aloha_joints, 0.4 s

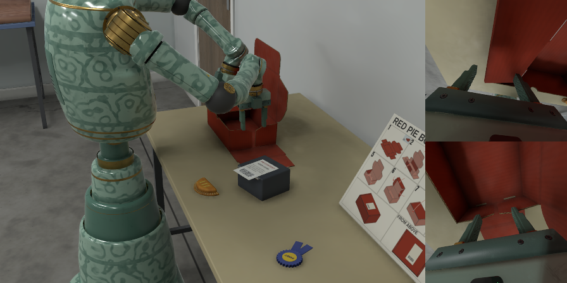R joints 52 18 -63 84 86 -114 3, 471 -88 872, 2 1 -100, 100 -2 2, 65. L joints 87 24 -118 79 131 -84 74, 422 156 874, -34 0 -94, 0 -100 0, 80. Torso joints 392. Base. Camera -166 -1721 1638, 26 87 -43, 95 -30 -2
[1.525, 0.419, -2.064, 1.387, 2.281, -1.458, 1.285, 0.73, 0.912, 0.313, -1.105, 1.464, 1.506, -1.998, 0.057, 0.59, 0.392, 0.000, 0.000, 0.000]

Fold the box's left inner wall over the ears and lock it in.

[1.440, 0.380, -2.059, 1.278, 2.247, -1.433, 1.228, 0.39, 0.904, 0.301, -1.105, 1.422, 1.491, -1.976, 0.023, 0.61, 0.391, 0.000, 0.000, 0.000]
